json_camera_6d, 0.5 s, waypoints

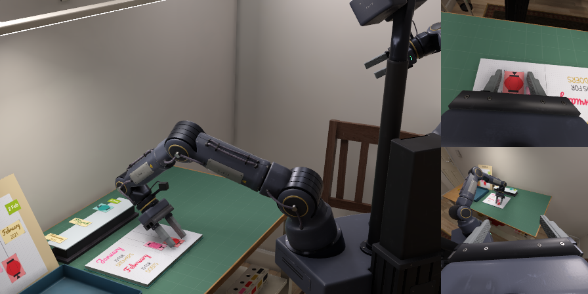R 478 -243 2019, -89 44 12, -5 -36 93, 110. L -134 277 1962, 64 76 -6, -44 31 -84, 55. Base. Camera 984, 2 -94 -35
{"right": {"position": [0.478, -0.243, 2.019], "rotation": [-0.451, -0.826, -0.338, -0.048, -0.356, 0.933], "gripper": 0.110}, "left": {"position": [-0.134, 0.277, 1.962], "rotation": [0.627, -0.568, -0.533, -0.439, 0.307, -0.844], "gripper": 0.055}, "base": [0.000, 0.000, 0.000]}

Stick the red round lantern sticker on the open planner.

{"right": {"position": [0.478, -0.243, 2.019], "rotation": [-0.451, -0.826, -0.339, -0.048, -0.357, 0.933], "gripper": 0.110}, "left": {"position": [-0.143, 0.274, 1.948], "rotation": [0.628, -0.567, -0.533, -0.440, 0.307, -0.844], "gripper": 0.055}, "base": [0.000, 0.000, 0.000]}
